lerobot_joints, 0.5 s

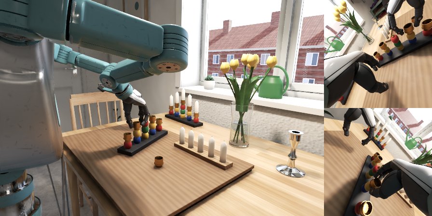R joints 86 17 -107 115 34 -82 103, 432 -10 125, 0 0 -100, 100 9 0, 34, tips 14 22 124, 24 71 126, 6 72 125. L joints 83 48 -98 98 75 -36 5, 519 160 124, 0 0 -100, -64 76 0, 52, tips 15 -13 124, 24 -80 126, 6 -80 125. Torso joints 304. Base. Camera 19 -706 374, 60 77 -23, 79 -62 0
{"right_j1.pos": 86.2, "right_j2.pos": 17.3, "right_j3.pos": -107.5, "right_j4.pos": 114.6, "right_j5.pos": 33.9, "right_j6.pos": -82.2, "right_j7.pos": 103.3, "right_grip.pos": 35, "right_thumb_x.pos": 14.3, "right_thumb_y.pos": 22.4, "right_thumb_z.pos": 124.3, "right_index_x.pos": 23.8, "right_index_y.pos": 71.0, "right_index_z.pos": 125.5, "right_middle_x.pos": 5.8, "right_middle_y.pos": 71.6, "right_middle_z.pos": 125.0, "left_j1.pos": 83.2, "left_j2.pos": 47.9, "left_j3.pos": -97.7, "left_j4.pos": 98.4, "left_j5.pos": 74.6, "left_j6.pos": -36.5, "left_j7.pos": 4.9, "left_grip.pos": 54, "left_thumb_x.pos": 15.1, "left_thumb_y.pos": -13.3, "left_thumb_z.pos": 124.2, "left_index_x.pos": 23.8, "left_index_y.pos": -80.4, "left_index_z.pos": 125.7, "left_middle_x.pos": 6.5, "left_middle_y.pos": -79.9, "left_middle_z.pos": 125.1, "t1.pos": 303.5, "forward.pos": 0.0, "left.pos": 0.0, "turn_left.pos": 0.0}

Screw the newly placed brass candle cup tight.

{"right_j1.pos": 100.9, "right_j2.pos": 24.9, "right_j3.pos": -122.6, "right_j4.pos": 109.9, "right_j5.pos": 50.6, "right_j6.pos": -29.3, "right_j7.pos": 49.1, "right_grip.pos": 37, "right_thumb_x.pos": 14.5, "right_thumb_y.pos": 21.7, "right_thumb_z.pos": 124.3, "right_index_x.pos": 23.8, "right_index_y.pos": 71.5, "right_index_z.pos": 125.5, "right_middle_x.pos": 6.8, "right_middle_y.pos": 72.0, "right_middle_z.pos": 125.0, "left_j1.pos": 83.2, "left_j2.pos": 48.0, "left_j3.pos": -97.7, "left_j4.pos": 98.4, "left_j5.pos": 74.6, "left_j6.pos": -36.5, "left_j7.pos": 4.9, "left_grip.pos": 54, "left_thumb_x.pos": 15.2, "left_thumb_y.pos": -13.2, "left_thumb_z.pos": 124.2, "left_index_x.pos": 23.8, "left_index_y.pos": -81.0, "left_index_z.pos": 125.1, "left_middle_x.pos": 6.5, "left_middle_y.pos": -80.1, "left_middle_z.pos": 125.2, "t1.pos": 303.2, "forward.pos": -0.1, "left.pos": 0.0, "turn_left.pos": 0.0}
